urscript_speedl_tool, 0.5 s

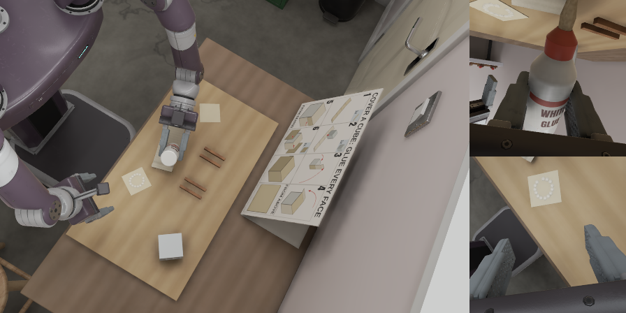R -175 999 234, 31 88 35, 53 15 -83, 80. L -5 1031 359, -16 39 -91, 98 -2 -18, 41. Base. Camera 1136, 15 93 33, 99 -16 0

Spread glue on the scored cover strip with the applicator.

speedl(in_tool([0.001, 0.000, 0.000, 0.00, 0.00, 0.00]), a=5) # right
rq_move(37) # right
speedl(in_tool([0.093, 0.143, -0.173, 0.00, 0.03, 0.00]), a=5) # left
rq_move(172) # left
set_base([0.000, 0.000, 0.000])
